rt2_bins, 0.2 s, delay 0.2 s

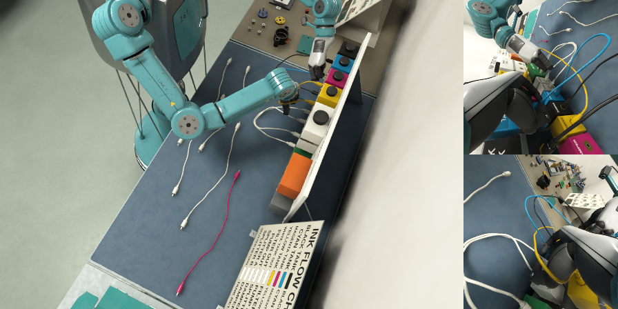R 516 -75 90, 31 -15 -94, 9 99 -13, 10, tips 18 29 106, 18 66 108, 6 43 74. L 577 52 140, 42 -5 -90, 10 100 -1, 1, tips 18 -35 106, 19 -57 107, 7 -45 63. Base. Camera 494 -782 1088, -10 42 -90, 94 34 6

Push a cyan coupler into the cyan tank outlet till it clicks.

0 128 128 128 128 128 128 224 128 128 129 128 128 128 128 128 128 128 128 128 128 128 128 255 128 128 128 128 128 128 128 128 128 128 128 128
